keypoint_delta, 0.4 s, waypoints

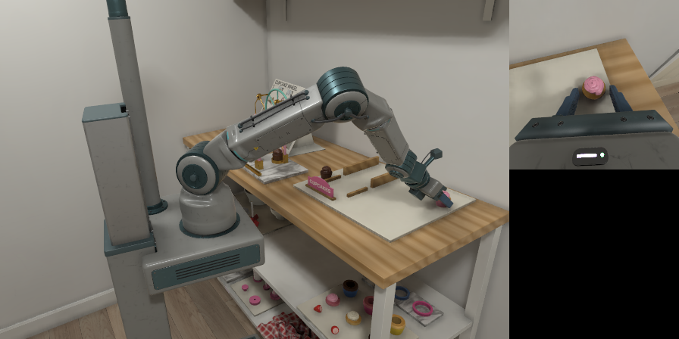R 545 568 1032, 69 68 25, 34 -1 -94, 58. Base. Camera 1464, -2 39 92, 100 5 0

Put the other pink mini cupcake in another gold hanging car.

R500500500505500483493500517 B500500500
